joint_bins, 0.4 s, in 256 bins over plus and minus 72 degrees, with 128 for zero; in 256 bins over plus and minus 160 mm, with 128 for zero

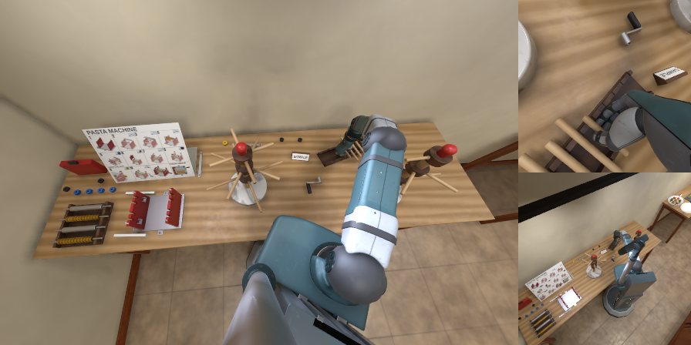R joints -3 78 56 46 -135, 696 1 872, 45 -40 -80, -59 53 -60, 7, tips 15 36 124, 24 58 125, 7 58 125. Torso joints 807. Base. Camera -5 200 1737, 38 19 -90, 45 -89 0

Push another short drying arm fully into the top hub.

128 128 128 128 128 0 128 128 128 128 128 128 128 128 128 128 128 128 128
